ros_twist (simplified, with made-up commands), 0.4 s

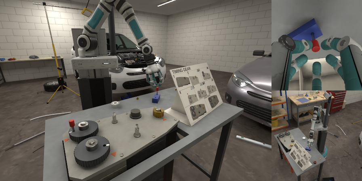R 268 487 116, 12 27 -96, 38 88 29, 37, tips 0 -26 146, 25 -8 146, 15 22 146, -15 21 146, -25 -8 146. Base. Camera 1139 197 385, -93 14 -33, 16 99 -2

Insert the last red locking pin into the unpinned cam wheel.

twist: {linear: {x: 0.005, y: 0.009, z: -0.061}, angular: {x: 0.00, y: 0.00, z: 0.00}}
gripper: {position: 0.028}
thumb: {thumb_x: 0.000, thumb_y: 0.005, thumb_z: -0.002}
index: {index_x: -0.006, index_y: 0.002, index_z: -0.002}
middle: {middle_x: -0.002, middle_y: -0.005, middle_z: -0.002}
ring: {ring_x: 0.003, ring_y: -0.007, ring_z: -0.002}
little: {little_x: 0.006, little_y: 0.003, little_z: -0.002}
cmd_vel: {linear: {x: 0.000, y: 0.000}, angular: {z: 0.000}}
